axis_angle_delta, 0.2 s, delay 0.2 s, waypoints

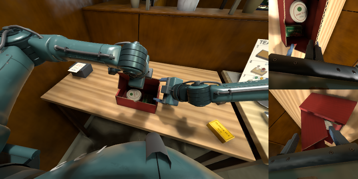R 481 -47 136, 61 51 -60, -74 10 -67, 87. L 461 36 221, 65 -8 -76, 75 -10 65, 2. Base. Head 9 46. Camera 109 13 504, 69 11 -71, 16 -99 0

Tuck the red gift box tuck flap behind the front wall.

right position: 0.4 0.3 -0.4; rotation: -0.51 -0.31 -0.80 0.5; gripper: 6.1
left position: 0.0 0.0 0.0; rotation: 0.89 -0.45 -0.08 0.6; gripper: 0.0
base: -0.1 0.0 0.0
